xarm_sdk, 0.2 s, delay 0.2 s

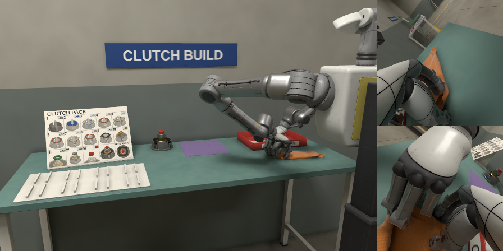R 527 59 17, 0 -2 -100, 0 100 -2, 41, tips 14 22 134, 26 79 135, 6 79 135, -11 43 71. L 457 66 21, 20 -7 -98, 1 100 -7, 41, tips 14 -22 134, 25 -79 135, 7 -80 136, -11 -43 71. Base. Camera -843 885 564, 94 -23 -25, -24 -97 0
right.set_servo_cartesian([527.4, 59.5, 16.6, -178.6, -0.2, 179.7])
right.set_gripper_position(339)
right.move_thumb(13.8, 21.6, 134.5)
right.move_index(25.5, 79.3, 135.1)
right.move_middle(6.5, 79.2, 135.0)
right.move_ring(-10.8, 43.3, 71.1)
left.set_servo_cartesian([456.6, 65.7, 20.9, -175.8, 11.5, -179.9])
left.set_gripper_position(337)
left.move_thumb(13.9, -22.3, 134.2)
left.move_index(25.2, -79.5, 135.2)
left.move_middle(6.9, -79.7, 135.6)
left.move_ring(-10.6, -43.1, 71.2)
base.move(0.0, 0.0, 0.0)

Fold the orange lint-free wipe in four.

right.set_servo_cartesian([527.8, 58.4, 13.8, -178.9, -0.2, 179.8])
right.set_gripper_position(338)
right.move_thumb(13.8, 22.3, 134.6)
right.move_index(25.5, 79.5, 135.1)
right.move_middle(6.5, 78.8, 135.1)
right.move_ring(-10.8, 43.3, 71.2)
left.set_servo_cartesian([443.7, 65.3, 18.9, -175.7, 5.5, -179.9])
left.set_gripper_position(340)
left.move_thumb(14.2, -22.3, 134.3)
left.move_index(25.3, -79.8, 135.3)
left.move_ring(-10.6, -43.3, 70.8)
base.move(0.1, -0.1, 0.0)
